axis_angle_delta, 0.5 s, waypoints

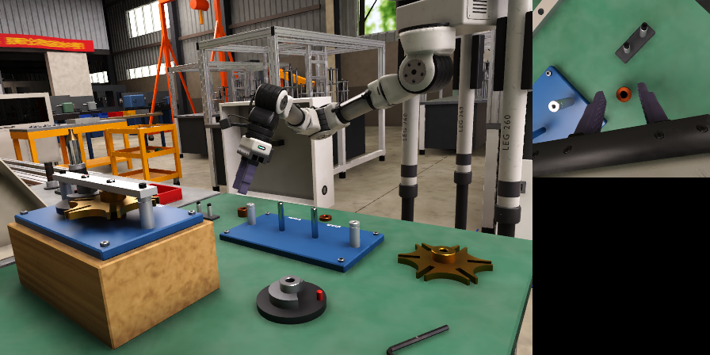R 720 -136 874, 41 -8 -91, -19 -98 0, 46. Base. Camera 1079 691 1091, -45 -87 -22, -88 47 -7

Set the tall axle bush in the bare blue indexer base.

position: -0.3 0.1 -5.8; rotation: -0.53 0.22 0.82 0.1
base: 0.0 0.0 0.0
